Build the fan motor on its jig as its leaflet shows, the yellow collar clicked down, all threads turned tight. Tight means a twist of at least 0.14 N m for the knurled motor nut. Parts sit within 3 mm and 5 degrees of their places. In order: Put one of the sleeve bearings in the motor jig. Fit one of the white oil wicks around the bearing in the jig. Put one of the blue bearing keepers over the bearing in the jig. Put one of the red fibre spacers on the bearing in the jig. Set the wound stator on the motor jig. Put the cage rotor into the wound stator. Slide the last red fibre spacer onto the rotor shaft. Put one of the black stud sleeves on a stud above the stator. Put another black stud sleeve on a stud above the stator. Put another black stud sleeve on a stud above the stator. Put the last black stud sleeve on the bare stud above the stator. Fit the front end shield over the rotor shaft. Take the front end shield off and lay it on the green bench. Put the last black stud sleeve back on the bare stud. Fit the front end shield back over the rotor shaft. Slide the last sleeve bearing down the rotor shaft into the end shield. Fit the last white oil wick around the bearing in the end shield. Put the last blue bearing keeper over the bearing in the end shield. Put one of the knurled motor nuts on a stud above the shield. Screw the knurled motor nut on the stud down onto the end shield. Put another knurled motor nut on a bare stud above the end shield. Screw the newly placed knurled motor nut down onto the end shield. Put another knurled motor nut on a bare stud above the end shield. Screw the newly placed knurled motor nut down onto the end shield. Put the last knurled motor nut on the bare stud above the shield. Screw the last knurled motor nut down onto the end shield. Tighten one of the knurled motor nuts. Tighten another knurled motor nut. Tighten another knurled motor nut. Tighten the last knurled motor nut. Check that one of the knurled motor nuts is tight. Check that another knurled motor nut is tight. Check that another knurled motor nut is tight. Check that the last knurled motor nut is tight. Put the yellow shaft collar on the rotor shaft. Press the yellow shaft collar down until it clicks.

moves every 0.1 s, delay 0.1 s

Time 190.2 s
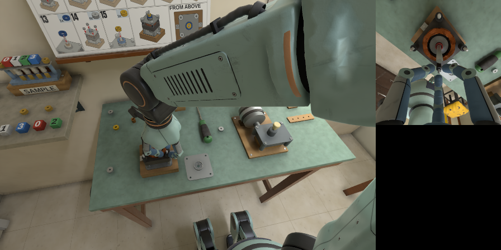C554 R489610310500600500590500544018t500483646i515509647m485509647e549507261

R500488500
R500492500
R500496500
hold
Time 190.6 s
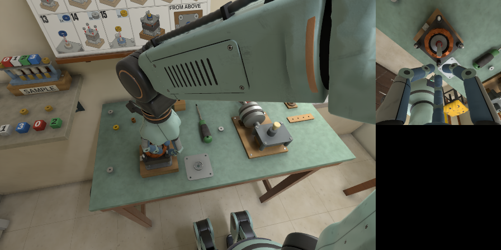C554 R489606310500600500590500544019t500483646i515509647m485509647e550507260

hold
hold
R506494500t500489500i510505500m491505500
R514490501500499500500
R526495501500498500500
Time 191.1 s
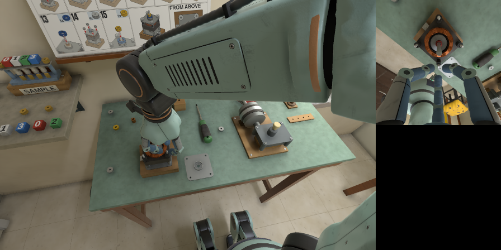C554 R491604310500600500590500544027t500478647i518511647m481511647e553507258

R534506500500497500500i504502500
R538524501500496500500
R536540501500496500500
R530546500500496500500
